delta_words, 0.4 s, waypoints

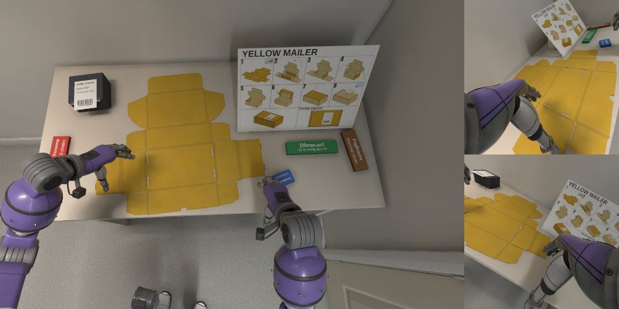R 101 797 118, -15 98 -8, -8 7 99, 96, tips 15 -12 123, 21 106 124, 4 106 125, -13 107 122. L -331 796 214, 10 98 -14, -49 -7 -87, 96, tips 15 12 123, 21 -106 124, 4 -106 125, -12 -107 122. Base. Camera 1721, 1 95 32, 100 -1 0

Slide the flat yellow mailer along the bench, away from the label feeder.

R right 1 away 1t500500500i500500500m500500500r500500500 L up 1 away 2 B523467553
